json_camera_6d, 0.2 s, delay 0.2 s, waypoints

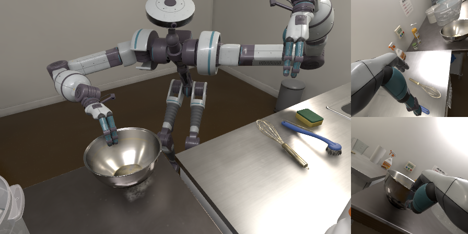R -240 89 878, 34 94 -2, 36 -15 -92, 0, tips 21 45 153, 30 64 154, 6 68 154. L 399 -190 822, 4 83 56, 27 -55 79, 119, tips 21 14 152, 30 -130 154, 6 -130 154. Camera 616, -4 -83 -56
{"right": {"position": [-0.240, 0.089, 0.878], "rotation": [0.870, -0.301, 0.390, 0.361, -0.150, -0.921], "gripper": 0.000, "thumb": [0.021, 0.045, 0.153], "index": [0.030, 0.064, 0.154], "middle": [0.006, 0.068, 0.154]}, "left": {"position": [0.399, -0.190, 0.822], "rotation": [-0.961, -0.125, 0.247, 0.274, -0.548, 0.790], "gripper": 0.119, "thumb": [0.021, 0.014, 0.152], "index": [0.030, -0.130, 0.154], "middle": [0.006, -0.130, 0.154]}}

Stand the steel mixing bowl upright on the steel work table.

{"right": {"position": [-0.240, 0.087, 0.877], "rotation": [0.870, -0.301, 0.389, 0.357, -0.157, -0.921], "gripper": 0.000, "thumb": [0.027, 0.072, 0.143], "index": [0.029, 0.051, 0.148], "middle": [0.007, 0.059, 0.149]}, "left": {"position": [0.399, -0.190, 0.822], "rotation": [-0.961, -0.125, 0.247, 0.274, -0.548, 0.790], "gripper": 0.119, "thumb": [0.021, 0.014, 0.152], "index": [0.030, -0.130, 0.154], "middle": [0.006, -0.130, 0.154]}}
